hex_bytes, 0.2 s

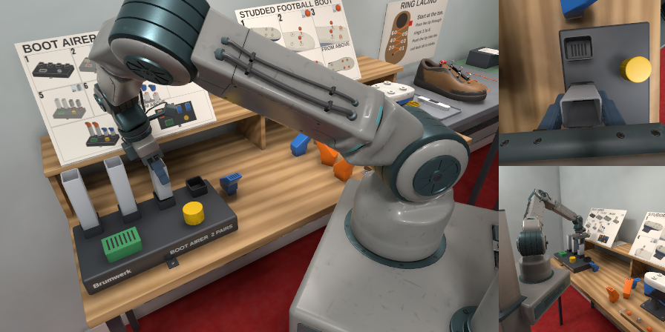R -243 462 669, 19 98 10, 50 -1 -86, 47. Base. Camera 603, -3 56 83, 100 5 0

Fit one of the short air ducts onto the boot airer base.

7F87FE838800800800AFC800800800
